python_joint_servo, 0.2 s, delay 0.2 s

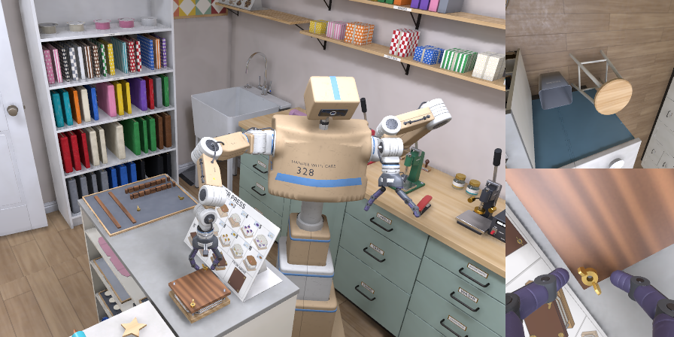R joints 108 41 -132 72 -64 21 -155, 452 -437 939, 0 0 -100, 10 -99 0, 40, tips 0 -28 146, 0 28 147. L joints 148 22 -116 113 -71 22 37, 419 205 1193, 42 7 -91, 68 63 36, 126, tips 0 101 127, 0 -100 130. Torso joints 546. Base. Camera 1688 -283 2031, -88 0 -48, -3 100 5
right.servo_j([1.885, 0.712, -2.308, 1.253, -1.125, 0.373, -2.701])
right.gripper.move(0.040)
right.move_thumb(0.000, -0.028, 0.146)
right.move_index(0.000, 0.028, 0.147)
left.servo_j([2.576, 0.376, -2.021, 1.973, -1.238, 0.387, 0.645])
left.gripper.move(0.126)
left.move_thumb(0.000, 0.101, 0.127)
left.move_index(0.000, -0.100, 0.130)
torso.move(0.546)
base.move(0.000, 0.000, 0.000)

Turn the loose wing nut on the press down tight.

right.servo_j([1.907, 0.705, -2.355, 1.268, -1.089, 0.393, -2.915])
right.move_index(0.000, 0.029, 0.146)
left.move_thumb(0.000, 0.101, 0.126)
left.move_index(0.000, -0.102, 0.129)
